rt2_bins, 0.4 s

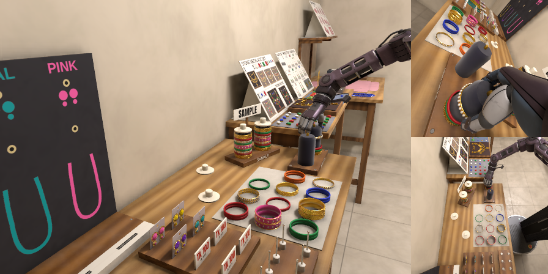R 379 -442 87, 0 0 -100, 57 82 0, 61, tips 13 3 105, 18 76 105, 3 76 105, -10 72 102, -23 72 92. Base. Camera 388 688 454, 33 -89 -32, -94 -34 -4

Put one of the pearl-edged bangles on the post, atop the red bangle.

0 128 128 117 128 128 128 108 128 128 128 128 128 128 128 128 128 128 128 128 128 128 128 128 128 128
